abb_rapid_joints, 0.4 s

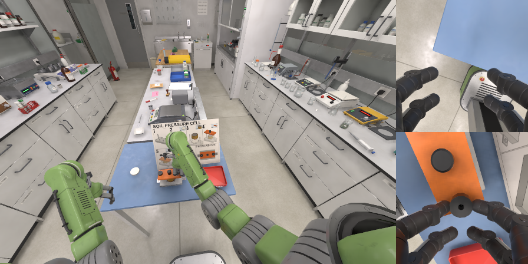R joints -28 23 19 73 114 154 160, 524 34 96, 0 0 -100, 95 -31 0, 23, tips 18 -20 146, 18 19 146, -18 13 146, -18 -13 146. L joints 33 -26 80 57 122 145 -162, 399 408 109, 0 0 -100, 33 -94 0, 56, tips 18 37 147, 18 -36 146, -18 -36 146, -18 36 146. Torso joints 768. Base. Camera 115 -8 771, 73 -9 -68, -12 -99 0
T_ROB_R: MoveAbsJ [-27.6,23.5,19.1,72.7,114.4,154.1,160.3], vmax, fine, tool0;
T_ROB_R: g_MoveTo 22.7;
T_ROB_R: Set_thumb [18.3,-19.9,146.1];
T_ROB_R: Set_index [18.4,18.8,146.4];
T_ROB_R: Set_middle [-18.4,13.2,145.7];
T_ROB_R: Set_ring [-18.4,-13.3,145.7];
T_ROB_L: MoveAbsJ [33.5,-25.9,79.8,57.5,122.0,145.5,-162.4], vmax, fine, tool0;
T_ROB_L: g_MoveTo 56.5;
T_ROB_L: Set_thumb [18.4,36.6,146.6];
T_ROB_L: Set_index [18.4,-35.8,146.4];
T_ROB_L: Set_middle [-18.4,-35.8,146.4];
T_ROB_L: Set_ring [-18.4,35.8,146.4];
Set_torso [768.4];
Set_base [0.0,0.0,0.0];

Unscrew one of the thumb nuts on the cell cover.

T_ROB_R: MoveAbsJ [-27.1,23.5,20.7,70.0,117.2,151.3,144.3], vmax, fine, tool0;
T_ROB_R: g_MoveTo 3.5;
T_ROB_R: Set_thumb [18.1,25.0,115.7];
T_ROB_R: Set_index [18.4,-35.9,99.5];
T_ROB_R: Set_middle [-18.4,-37.6,102.5];
T_ROB_R: Set_ring [-18.4,37.2,102.4];
T_ROB_L: g_MoveTo 56.8;
T_ROB_L: Set_thumb [18.4,36.3,146.2];
T_ROB_L: Set_index [18.4,-36.2,146.5];
T_ROB_L: Set_middle [-18.4,-36.2,146.5];
T_ROB_L: Set_ring [-18.4,36.2,146.5];
Set_base [0.1,0.0,0.0];
